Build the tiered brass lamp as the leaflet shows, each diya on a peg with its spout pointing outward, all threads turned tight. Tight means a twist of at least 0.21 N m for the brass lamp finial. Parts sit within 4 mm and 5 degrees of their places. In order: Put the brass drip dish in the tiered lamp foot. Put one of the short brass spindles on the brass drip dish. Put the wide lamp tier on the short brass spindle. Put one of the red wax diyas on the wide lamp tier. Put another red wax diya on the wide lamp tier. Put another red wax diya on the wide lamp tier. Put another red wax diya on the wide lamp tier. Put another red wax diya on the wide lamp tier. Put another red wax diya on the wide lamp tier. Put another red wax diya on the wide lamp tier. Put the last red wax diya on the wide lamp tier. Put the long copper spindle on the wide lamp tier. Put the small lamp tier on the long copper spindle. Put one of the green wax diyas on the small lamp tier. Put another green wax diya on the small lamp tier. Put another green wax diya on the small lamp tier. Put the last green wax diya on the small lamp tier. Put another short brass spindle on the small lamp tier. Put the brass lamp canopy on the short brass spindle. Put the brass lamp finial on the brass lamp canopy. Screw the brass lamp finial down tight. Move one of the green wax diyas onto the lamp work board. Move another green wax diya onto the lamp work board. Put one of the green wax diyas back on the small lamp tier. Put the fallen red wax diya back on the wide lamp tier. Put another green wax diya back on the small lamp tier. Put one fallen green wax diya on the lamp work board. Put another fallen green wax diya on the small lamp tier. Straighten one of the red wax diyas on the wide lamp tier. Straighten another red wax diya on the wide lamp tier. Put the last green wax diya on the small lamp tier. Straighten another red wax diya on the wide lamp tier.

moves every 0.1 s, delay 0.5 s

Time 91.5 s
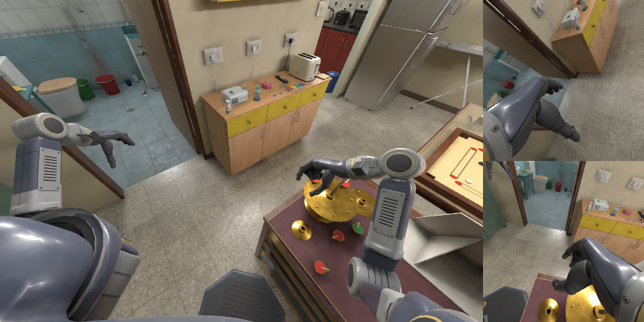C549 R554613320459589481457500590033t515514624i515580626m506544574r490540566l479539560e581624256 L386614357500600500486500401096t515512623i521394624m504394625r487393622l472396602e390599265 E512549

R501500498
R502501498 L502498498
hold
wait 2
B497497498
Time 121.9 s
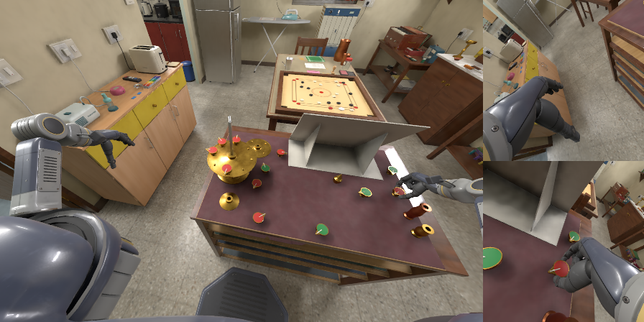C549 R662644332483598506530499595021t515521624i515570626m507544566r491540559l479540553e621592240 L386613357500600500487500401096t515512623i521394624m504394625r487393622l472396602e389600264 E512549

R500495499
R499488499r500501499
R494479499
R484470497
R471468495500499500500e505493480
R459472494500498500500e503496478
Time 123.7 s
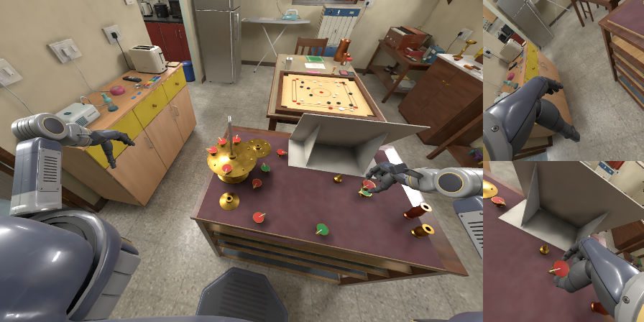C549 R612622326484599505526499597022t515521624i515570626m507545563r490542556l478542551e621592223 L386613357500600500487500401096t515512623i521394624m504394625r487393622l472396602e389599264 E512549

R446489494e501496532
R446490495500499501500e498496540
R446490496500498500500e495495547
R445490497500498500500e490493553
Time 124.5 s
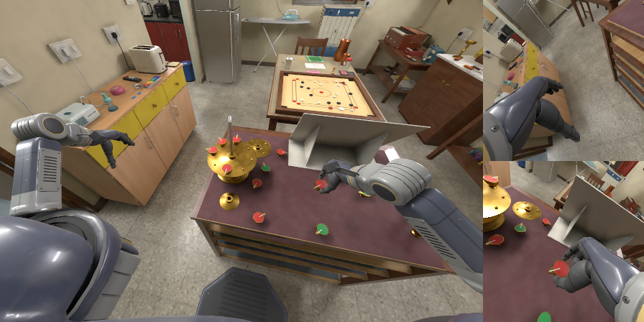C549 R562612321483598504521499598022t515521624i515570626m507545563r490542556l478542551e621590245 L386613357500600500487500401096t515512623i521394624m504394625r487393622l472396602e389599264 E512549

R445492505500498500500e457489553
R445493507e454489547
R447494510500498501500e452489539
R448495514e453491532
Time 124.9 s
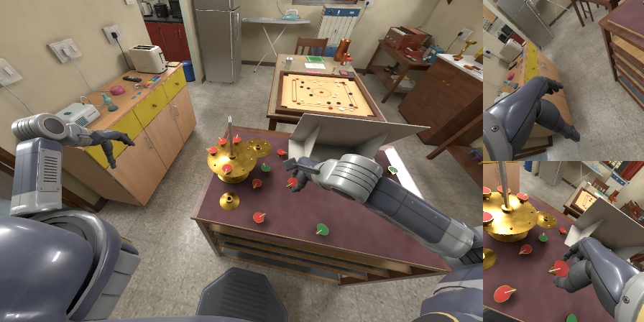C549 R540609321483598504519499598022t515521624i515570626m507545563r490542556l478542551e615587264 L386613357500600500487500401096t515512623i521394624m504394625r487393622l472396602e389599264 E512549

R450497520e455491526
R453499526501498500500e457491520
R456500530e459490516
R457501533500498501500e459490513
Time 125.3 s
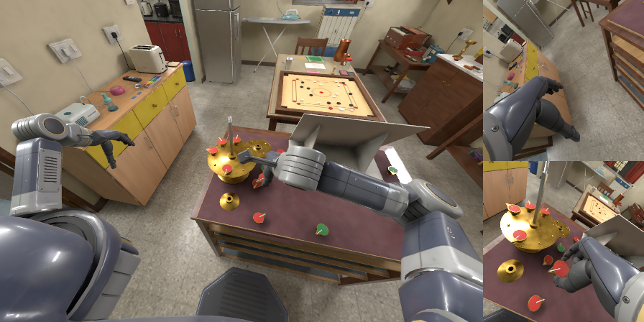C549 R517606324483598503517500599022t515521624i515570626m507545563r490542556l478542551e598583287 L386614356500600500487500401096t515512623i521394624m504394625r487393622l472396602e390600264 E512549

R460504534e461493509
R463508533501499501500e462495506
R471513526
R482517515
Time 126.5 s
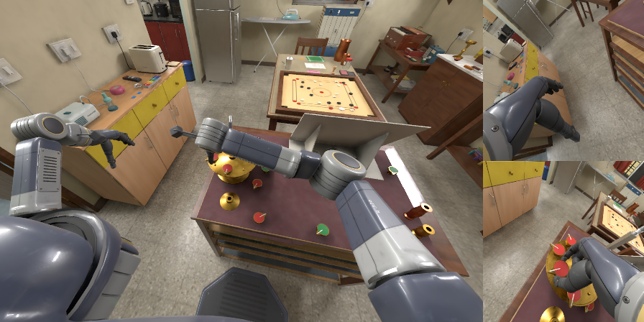C549 R474613352482598502512500599022t515521624i515570626m507545563r490542556l478542551e556576303 L386613356500600500487500401096t515512623i521394624m504394625r487393622l472396602e390599264 E512549

hold
hold
R501499499
hold
R501500499
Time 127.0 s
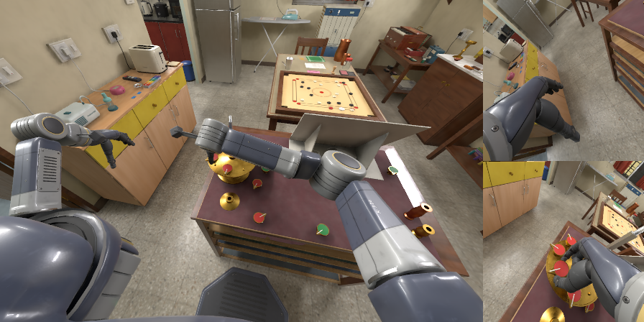C549 R474613352482598502512500599022t515521624i515570626m507545563r490542556l478542551e556576303 L386613356500600500487500401096t515512623i521394624m504394625r487393622l472396602e390599264 E512549

R501507499500500499500
R501514500
R501515500
R501512499t501510498i501489497
R501506499t500504499i500496499
Rt500499500i500501500
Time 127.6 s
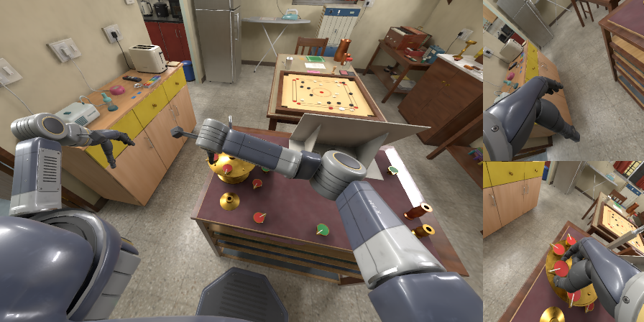C549 R474613352482598502512500599022t515521624i515570626m507545563r490542556l478542551e556576303 L386613356500600500487500401096t515512623i521394624m504394625r487393622l472396602e390599264 E512549

Rt500498500i500503500
Rt500497500i501504500
Rt500496500i500504500
Rt500495500i500507500m500499505r500500503l500500503
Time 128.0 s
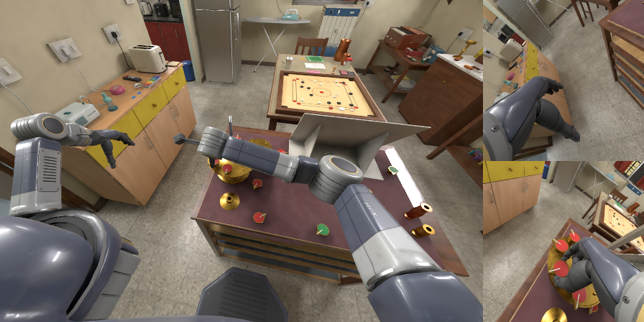C549 R474620352483599502512500599022t515520624i515570625m507545563r490542556l478542551e556580302 L386613356500600500487500401096t515512623i521394624m504394625r487393622l472396602e390599264 E512549

Rt500497500m500498507r500499504l500499503
Rm500499509r500500505l501498506
Rr500500504l500499504
Rm500501504r500500504l500500503
Rl500500502
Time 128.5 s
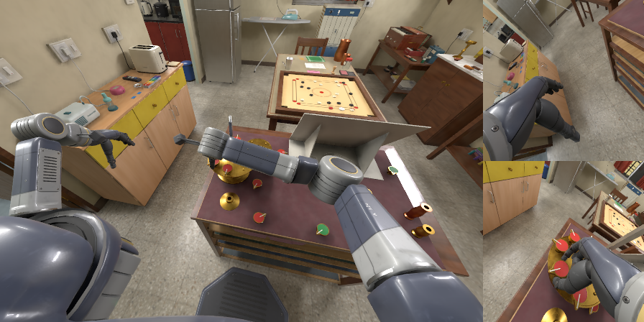C549 R475620353483599502512500599027t515517624i515574625m507545563r490542556l478542551e556580302 L386613356500600500487500401096t515512623i521394624m504394625r487393622l472396602e390599264 E512549

Rr500500502
R501500498r500500502
Rm500500501r500499501l500500501
R501498498t500499500i500501500r500499501
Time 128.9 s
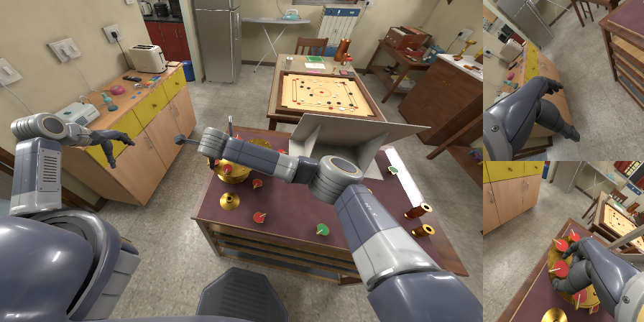C549 R475620353483599502512500599032t515514624i515579625m507543572r490542561l479540556e556580302 L386613356500600500487500401096t515512623i521394624m504394625r487393622l472396602e390599264 E512549

R503487497500499501500r500499501e504492502
R507476492500497502500
R518472482501493503500l501499501
R528474471501488505500
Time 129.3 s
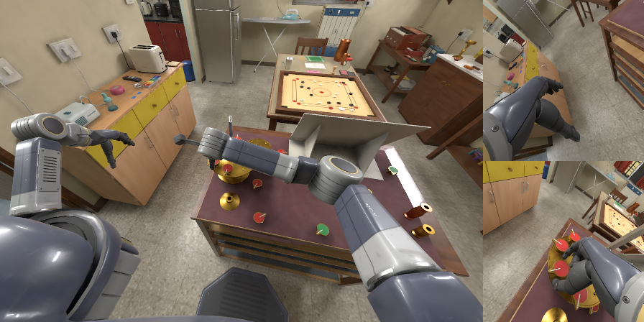C549 R475620352483599502512500599033t515514624i515579625m507544574r490541565l478540558e556580302 L386613356500600500487500401096t515512623i521394624m504394625r487393622l472396602e390599264 E512549

R535483464500485506500e554509487
R538494462499483507500
R538506462498483507500
R536514463498484507500
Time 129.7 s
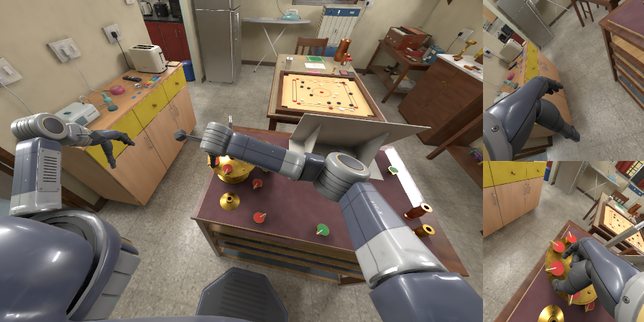C549 R477613350481598502509500600034t515513624i515580625m507544574r490540566l478540559e559577303 L386614356500600500487500401096t515512623i521394624m504394625r487393622l472396602e390599264 E512549

R533522464498484506500e546529455
R531528466498485506500e541527450
R530533469497487505500e534526447
R528536471497488505500e527524445
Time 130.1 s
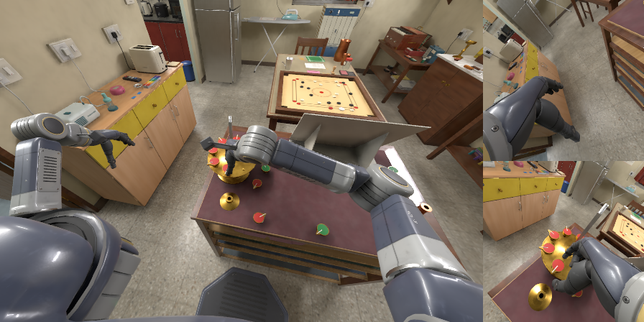C549 R491608335472596497486499599034t515513624i515580625m507544574r490540566l479539560e580582297 L386613356500600500487500401096t515512623i521394624m504394625r487393622l472396602e390599264 E512549

R526537473498488505500e522518446
R524536476498489504500
R519531482498491503500
R513525488499494502500
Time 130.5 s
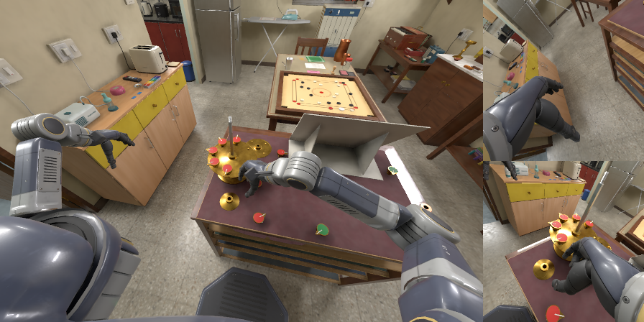C549 R505618320465593487465499594034t515513624i515580625m507544574r490540566l479539560e600595278 L386614356500600500487500401096t515512623i521394624m504394625r487393622l472396602e390599264 E512549

R506514494
hold
R501500499
hold
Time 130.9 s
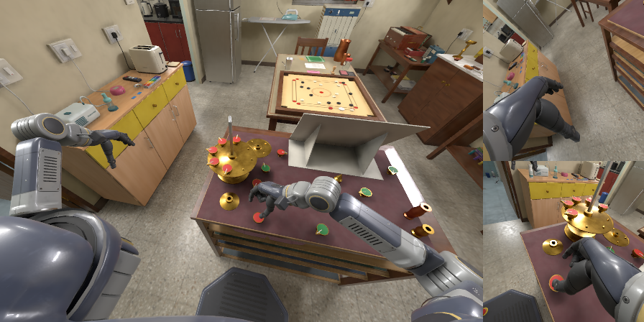C549 R515634309461590478450499586034t515513624i515580625m507544574r490540566l479539560e610603255 L386613357500600500487500401096t515512623i521394624m504394625r487393622l472396602e389600264 E512549

R501500498
R500505497
R499510495
R500512496
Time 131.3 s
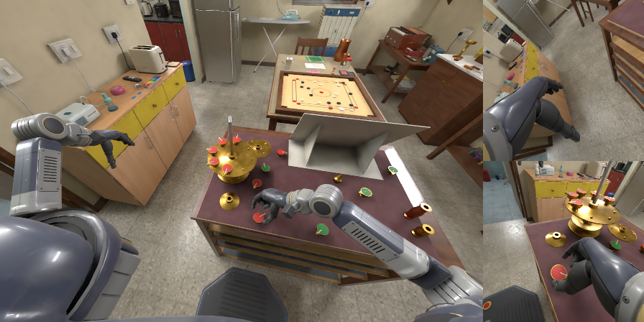C549 R517639307461589476446499584034t515513624i515580625m507544574r490540566l479539560e611605248 L386614357500600500487500401096t515512623i521394624m504394625r487393622l472396602e390599264 E512549

R501511498
R501507499
hold
hold
Rt500504500i500496500
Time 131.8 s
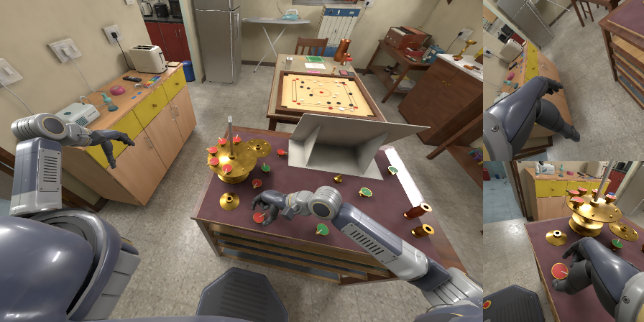C549 R517641306461589476446499584034t515513624i515580625m507544574r490540566l479539560e611606247 L386613357500600500487500401096t515512623i521394624m504394625r487393622l472396602e390599264 E512549

Rt500505500i500495500
Rt500505500i500495500
Rt500504500i500495500
Rt500504500i500495500
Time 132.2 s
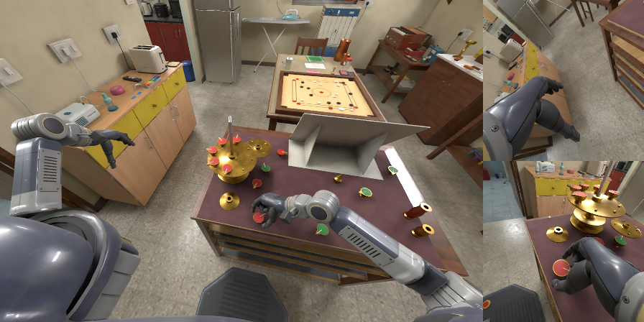C549 R517644306461589476446499584034t515513624i515580625m507544574r490540566l479539560e610607245 L386613357500600500487500401096t515512623i521394624m504394625r487393622l472396602e390599264 E512549

Rt500504500i500495500
Rt500504500i500495500
Rt500501500i500498500
Rt500505499i501494499m500500499r500500499l500500499
Rt500510498i501489497m500500497r500500497l500500497
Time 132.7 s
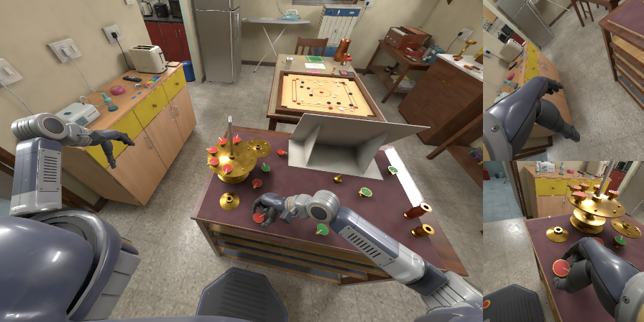C549 R517644306461589476446499584026t515518624i515575625m507544574r490540566l479539560e610607245 L386613357500600500487500401096t515512623i521394624m504394625r487393622l472396602e390599264 E512549

Rt501513498i502487497l501500497
Ri501488497m500500497r500500497
Rt501514497i501487497m500500497r500500497l501501497
Rm500500497
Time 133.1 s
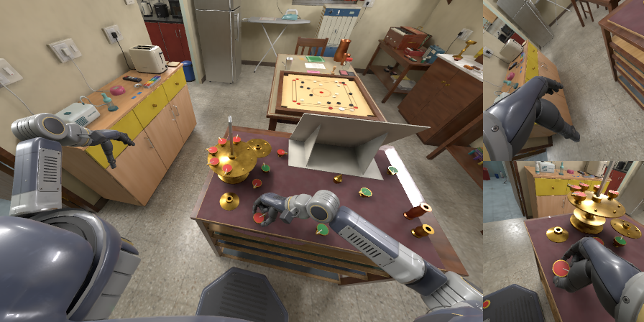C549 R517644306461589476446499584023t515520625i515572626m507544574r490540566l479539560e610607245 L386613357500600500487500401096t515512623i521394624m504394625r487393622l472396602e390599264 E512549

Rm500500497r500500497
R501498499m500500497r500500497l500500498
R501492500
R500485501m500500497r500501497l500500498
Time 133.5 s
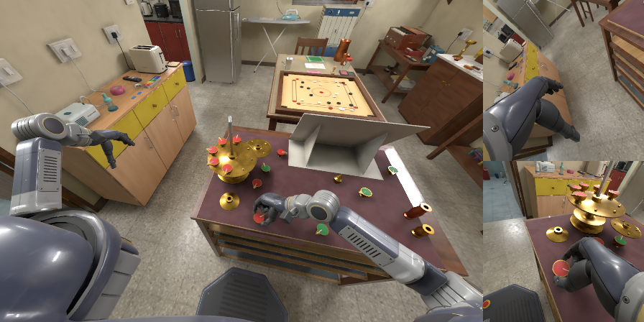C549 R517644306461589476446499584021t515521624i515570625m507544571r490540563l479539557e610607245 L386613357500600500487500401096t515512623i521394624m504394625r487393622l472396602e390599264 E512549

R499474506500499500500
R499465513m500500497l500501499e503484527
R498462525500498500500
R496463535500498500500m500501498r499501499l500501499
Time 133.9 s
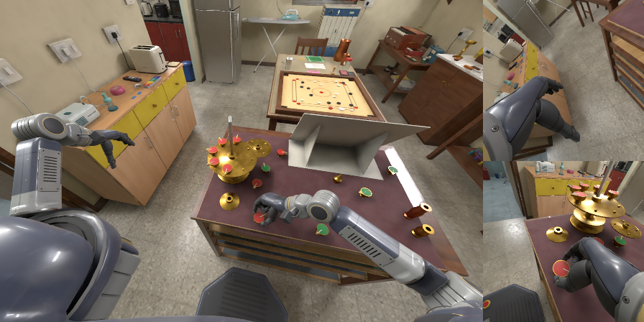C549 R517644306461589476447499585021t515521624i514570625m507544567r491540559l479540554e611607245 L386613357500600500487500401096t515512623i521394624m504394625r487393622l472396602e390599264 E512549

R495466541500498500500
R495470544500497500500
R495474546500497500500e485476539
R495477548500498500500e481476537
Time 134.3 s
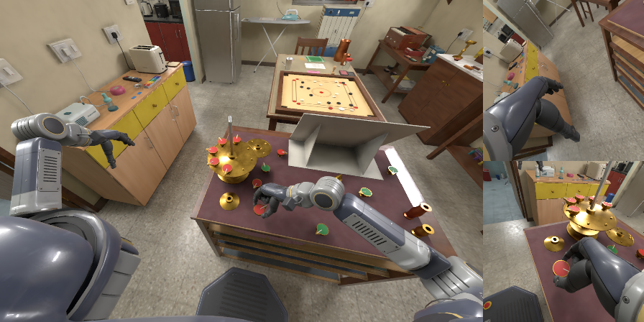C549 R516632311462589476446499584021t515521624i514570625m507544564r491541557l479540552e612603252 L386613357500600500487500401096t515512623i521394624m504394625r487393622l472396602e389599264 E512549

R494480549501498501500e477479535
R494483550501497501500
R495488552501497500500
R495492552501497500500
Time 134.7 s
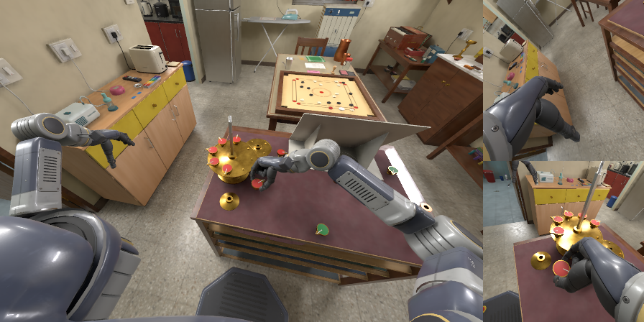C549 R514618329463589473442500581021t515521624i514570625m507545563r490542556l478541551e608593270 L386613356500600500487500401096t515512623i521394624m504394625r487393622l472396602e390599264 E512549

R496498549500498500500
R497504545500498500500
R498511532
R499515517
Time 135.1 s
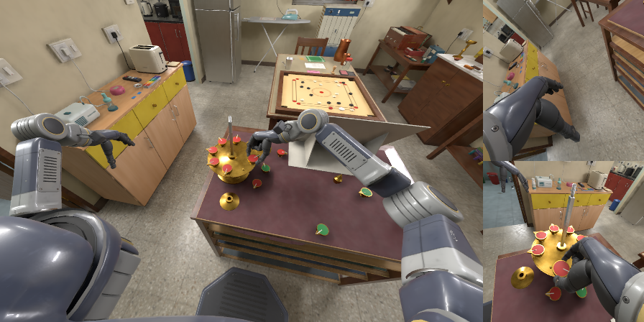C549 R511610351464589472438500579021t515521624i514570625m507545563r490542556l478541551e598584286 L386613356500600500487500401096t515512623i521394624m504394625r487393622l472396602e390600264 E512549

R502511507t499513497r500501499l500501500
hold
hold
hold
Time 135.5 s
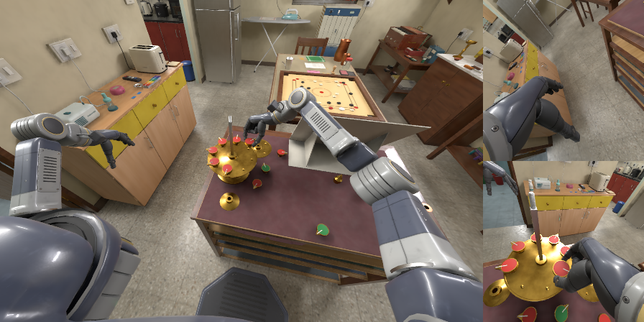C549 R509610372465589470435500576021t515521624i514570625m507545563r490542556l478541551e580577298 L386613356500600500487500401096t515512623i521394624m504394625r487393622l472396602e390599264 E512549

R501507498501502500500e503501500
R501514498501503500500t502514497
R501514498
R501511498t501510498i502490498
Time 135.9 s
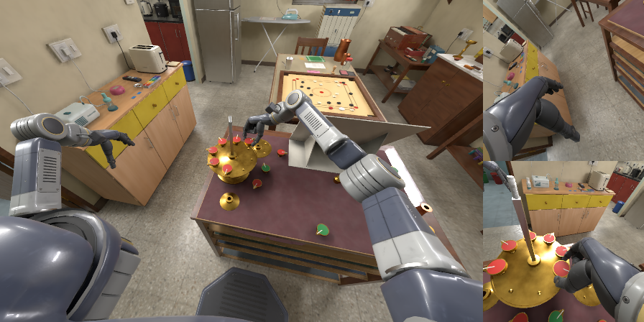C549 R509614375465589470435500576022t514521624i514570625m507545563r490543556l478542551e574577300 L386613356500600500487500401096t515512623i521394624m504394625r487393622l472396602e390600264 E512549

R501506499500500500500t500503500i501497500
Rt499499500i500501500
Rt499498500i499502500
Rt499497500i499503500
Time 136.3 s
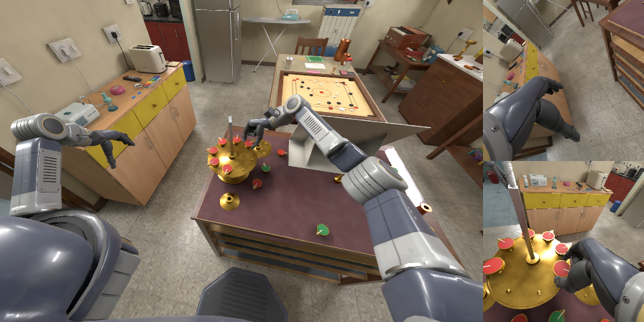C549 R509618375465589472437500578022t514521624i514570625m507545563r490543556l478542551e576578299 L386614356500600500487500401096t515512623i521394624m504394625r487393622l472396602e390600264 E512549

Rt500496500i500504500
Rt500495500i500506500m500499505r500500503l501498503
R500499498t501497500i501505500m500499506r500499503l500499503
Rm500500506r500498507l501498505
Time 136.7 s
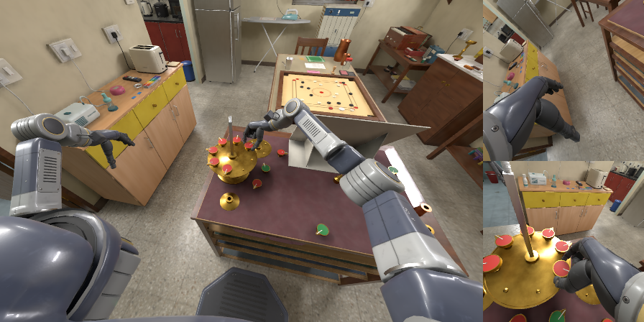C549 R509620375465589472437500578024t514519624i515572625m507545563r490543556l478542551e575580299 L386614356500600500487500401096t515512623i521394624m504394625r487393622l472396602e390600264 E512549

Rm499500506r500499503l500499503
Ri500501500m499500505l500500502
Rm500499504r500500502l500500502
hold
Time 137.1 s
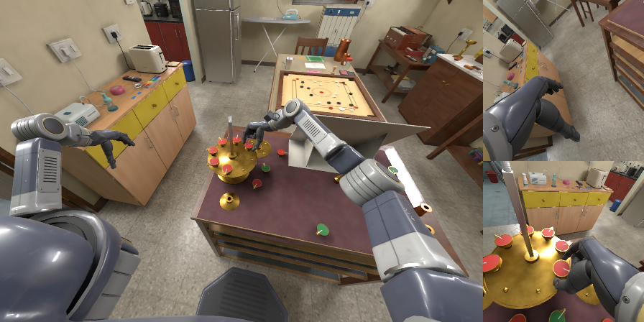C549 R509620375465589472437500578030t514515624i514577625m507544565r490542557l478541552e575580299 L386614356500600500487500401096t515512623i521394624m504394625r487393622l472396602e390600264 E512549

Rm500500501
Rm500500501r500500502l500500502
R502497498t500499500i500501500r500500502
R504488496500501500500r500500502
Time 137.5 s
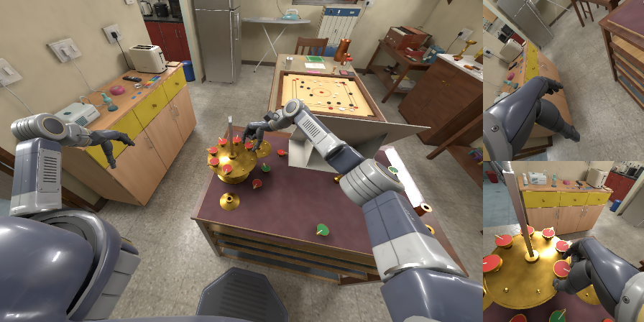C549 R509620375465589472437500578032t514514624i515579625m506544572r490541561l478540556e575580299 L386614356500600500487500401096t515512623i521394624m504394625r487393622l472396602e390600264 E512549

R509479492500503500500l501499501
R520478483500508500500t501499500r500499501
R532483474500513500500e549505476
R539492468500515500500e553508467
R539501467500516501500e547511463
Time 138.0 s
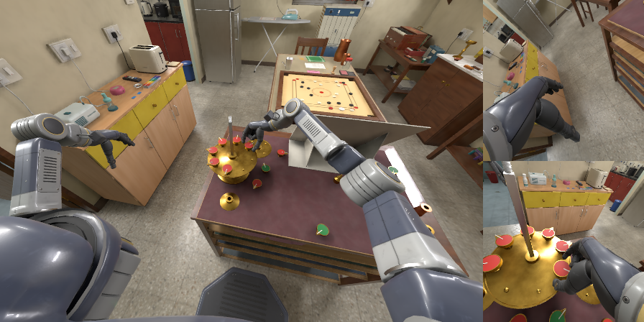C549 R509619375465589472437500578032t514514624i515580625m506543574r490541565l478540559e576580299 L386614356500600500487500401096t515512623i521394624m504394625r487393622l472396602e390600264 E512549

R537506473500516501500
R534509482499516500500
R531513494499517500500
R528516504500517500500
